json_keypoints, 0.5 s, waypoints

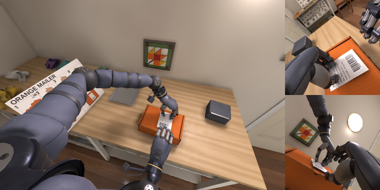R 379 36 123, 84 -1 -54, 54 0 84, 40, tips 15 19 125, 21 74 125, 4 74 125, -12 75 122, -27 77 109. L 514 29 91, -12 -2 -99, 1 100 -2, 23, tips 14 -27 124, 21 -66 125, 4 -65 124, -12 -67 121, -27 -70 110. Base. Camera 119 29 660, 64 25 -73, 37 -93 0
{"right": {"points": [277.6, 37.4, 187.3, 362.6, 35.9, 97.4, 394.8, 35.7, 148.0], "thumb": [15.4, 19.4, 124.6], "index": [21.1, 74.2, 125.4], "middle": [4.2, 74.4, 125.1], "ring": [-12.4, 74.9, 121.8], "little": [-27.1, 76.5, 109.0]}, "left": {"points": [528.3, 31.7, 210.6, 513.9, 51.0, 91.0, 513.6, 7.6, 91.9], "thumb": [13.5, -27.1, 123.5], "index": [20.8, -66.1, 125.3], "middle": [4.1, -64.8, 124.1], "ring": [-12.2, -67.1, 121.4], "little": [-27.5, -69.5, 109.6]}, "base": [0.0, 0.0, 0.000]}

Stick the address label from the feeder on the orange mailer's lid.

{"right": {"points": [284.4, 37.7, 184.4, 369.1, 36.3, 94.3, 401.6, 36.0, 144.8], "thumb": [15.3, 19.4, 124.6], "index": [21.0, 74.3, 125.4], "ring": [-12.4, 75.0, 121.8], "little": [-27.1, 76.7, 109.0]}, "left": {"points": [531.0, 32.7, 194.8, 513.9, 45.9, 76.0, 513.7, 20.1, 76.0], "thumb": [15.8, -40.2, 120.5], "index": [20.7, -58.9, 123.1], "middle": [4.3, -62.8, 123.9], "ring": [-12.0, -66.7, 121.7], "little": [-27.5, -69.4, 109.6]}, "base": [0.1, 0.0, 0.000]}
